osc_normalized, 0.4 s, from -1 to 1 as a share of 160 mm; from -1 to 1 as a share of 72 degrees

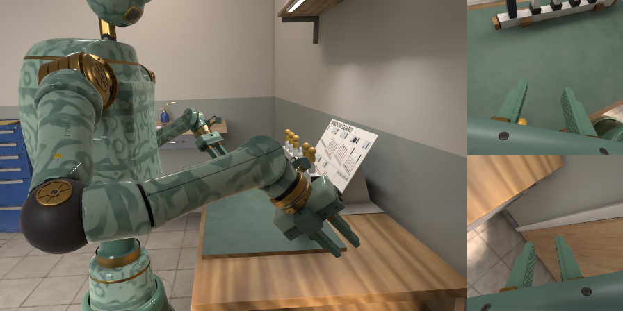R 524 -388 168, 68 1 -73, 70 -32 64, 28. L 328 309 147, 57 -36 -74, -54 -84 0, 46. Base. Camera 319 -891 455, 4 97 -23, 100 -5 -3

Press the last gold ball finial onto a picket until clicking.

[0.000, 0.000, 0.000, 0.000, 0.000, 0.000, 0.49, -0.172, 0.253, -0.269, 0.002, 0.002, 0.024, 0.17, 0.000, 0.000, 0.000]
